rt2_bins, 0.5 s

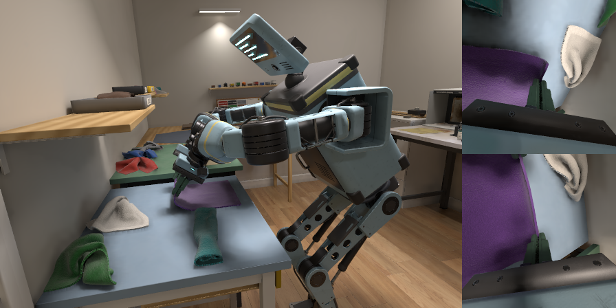R 603 -76 819, 56 22 -80, 82 1 57, 3. L 603 76 819, 57 -11 -81, 82 0 58, 2. Base. Camera 566 949 1162, -17 -95 -25, -98 19 -5

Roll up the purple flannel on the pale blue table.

0 133 128 125 128 125 128 244 133 128 125 128 126 129 255 128 128 128
